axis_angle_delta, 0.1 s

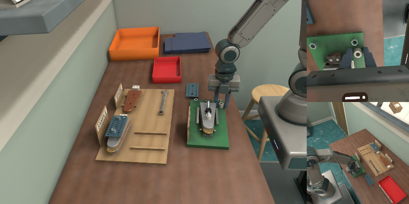R 363 12 29, 0 0 -100, -100 9 0, 28. Base. Camera 525 823 617, 11 -81 -58, -99 -8 -7

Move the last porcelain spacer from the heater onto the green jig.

position: 0.0 0.0 2.1
base: 0.0 0.0 0.0
